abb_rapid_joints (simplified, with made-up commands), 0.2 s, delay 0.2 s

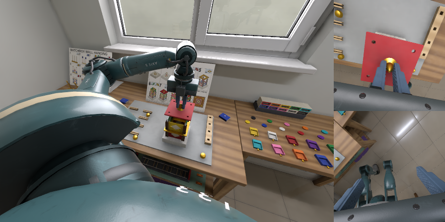R joints 144 48 -113 110 -52 97 -123, 361 -208 382, 0 0 -100, 0 -100 0, 110. L joints 75 70 -63 116 -90 103 76, 393 319 207, 1 0 -100, 50 -86 0, 15. Torso joints 335. Base. Head 48 42. Camera 85 63 530, 49 56 -67, 75 -66 0
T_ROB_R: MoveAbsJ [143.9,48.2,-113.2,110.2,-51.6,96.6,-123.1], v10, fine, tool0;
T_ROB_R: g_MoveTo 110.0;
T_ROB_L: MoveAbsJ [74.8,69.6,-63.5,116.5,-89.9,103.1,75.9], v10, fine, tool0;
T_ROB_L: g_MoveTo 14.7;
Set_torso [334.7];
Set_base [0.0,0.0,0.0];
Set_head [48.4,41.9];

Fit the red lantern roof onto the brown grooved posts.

T_ROB_R: MoveAbsJ [143.9,48.3,-113.2,110.3,-51.6,96.6,-123.1], v10, fine, tool0;
T_ROB_L: MoveAbsJ [72.6,71.5,-64.1,119.8,-90.2,100.7,77.3], v80, fine, tool0;
T_ROB_L: g_MoveTo 0.0;
